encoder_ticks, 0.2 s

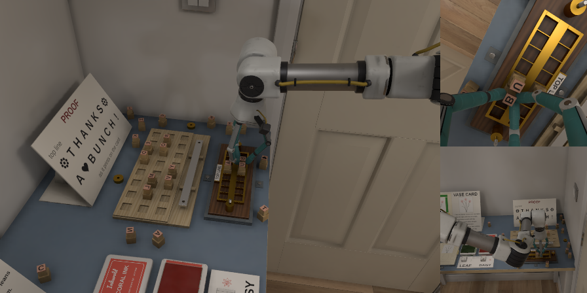R joints 28 61 -41 90 61 -78 -2, 517 -522 51, 6 -3 -100, 93 36 5, 9, tips 0 -18 200, 5 5 200, -6 5 201. Torso joints 488. Base. Camera 234 145 691, 35 -68 -64, -87 -49 5
2361,2747,1587,3077,2747,1157,2024,9,0,-18,200,5,5,200,-6,5,201,488,0,0,2048

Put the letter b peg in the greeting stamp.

2361,2748,1587,3077,2747,1158,2024,21,0,-30,199,12,9,200,-13,9,201,488,0,0,2048
